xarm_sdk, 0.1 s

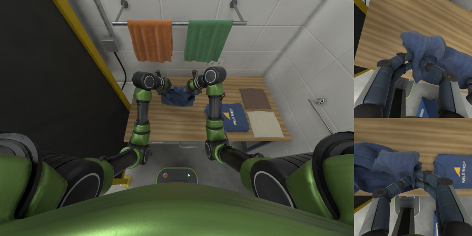R 579 -91 1182, 41 0 -91, 10 -99 4, 4, tips 0 -10 142, 12 10 145, -12 12 145. L 582 75 1181, 41 1 -91, 23 -97 9, 7, tips 0 20 144, 12 -6 146, -12 -3 146. Base. Head 0 62. Camera 99 0 1749, 47 0 -88, 0 -100 0
right.set_servo_cartesian([578.9, -90.9, 1182.1, 177.3, -24.1, 6.8])
right.set_gripper_position(25)
right.move_thumb(0.0, -10.0, 142.4)
right.move_index(11.5, 9.9, 145.2)
right.move_middle(-11.5, 11.5, 145.2)
left.set_servo_cartesian([582.4, 74.5, 1180.9, 174.1, -23.3, 15.8])
left.set_gripper_position(47)
left.move_thumb(0.0, 19.8, 144.1)
left.move_index(11.5, -5.6, 146.0)
left.move_middle(-11.5, -2.9, 145.8)
base.move(0.0, 0.0, 0.0)
head.move(0.1, 61.9)

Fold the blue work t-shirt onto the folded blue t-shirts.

right.set_servo_cartesian([578.8, -91.3, 1182.6, 177.3, -24.1, 6.8])
right.set_gripper_position(0)
right.move_thumb(0.0, 1.9, 137.2)
right.move_index(11.5, -0.5, 140.8)
right.move_middle(-11.5, -0.5, 140.2)
left.set_servo_cartesian([582.3, 74.1, 1181.5, 174.1, -23.4, 15.8])
left.set_gripper_position(0)
left.move_thumb(0.0, 4.1, 138.4)
left.move_index(11.5, 7.1, 139.7)
left.move_middle(-11.5, 9.2, 139.2)
base.move(2.1, 3.2, -1.2)
